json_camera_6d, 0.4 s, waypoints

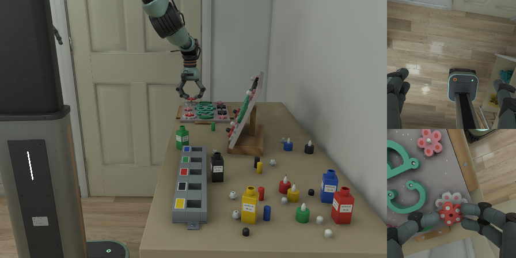R -11 -139 1544, 3 94 33, -94 -9 34, 28, tips 0 -25 130, 12 20 131, -12 21 131. L -702 -410 1574, 0 94 33, 100 -2 5, 126, tips 0 75 145, 12 -74 147, -12 -74 147. Base. Camera 420, 0 -94 -33
{"right": {"position": [-0.011, -0.139, 1.544], "rotation": [-0.351, 0.317, -0.881, -0.936, -0.092, 0.339], "gripper": 0.028, "thumb": [0.000, -0.025, 0.130], "index": [0.012, 0.020, 0.131], "middle": [-0.012, 0.021, 0.131]}, "left": {"position": [-0.702, -0.410, 1.574], "rotation": [-0.052, -0.330, 0.943, 0.999, -0.020, 0.048], "gripper": 0.126, "thumb": [0.000, 0.075, 0.145], "index": [0.012, -0.074, 0.147], "middle": [-0.012, -0.074, 0.147]}, "base": [0.000, 0.000, 0.000]}

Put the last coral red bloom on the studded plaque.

{"right": {"position": [-0.011, -0.127, 1.548], "rotation": [-0.351, 0.323, -0.879, -0.936, -0.096, 0.338], "gripper": 0.014, "thumb": [0.000, -0.018, 0.126], "index": [0.012, 0.015, 0.129], "middle": [-0.012, 0.016, 0.129]}, "left": {"position": [-0.702, -0.410, 1.574], "rotation": [-0.052, -0.330, 0.943, 0.999, -0.020, 0.048], "gripper": 0.126, "thumb": [0.000, 0.075, 0.145], "index": [0.012, -0.074, 0.147], "middle": [-0.012, -0.074, 0.147]}, "base": [0.000, 0.000, 0.000]}
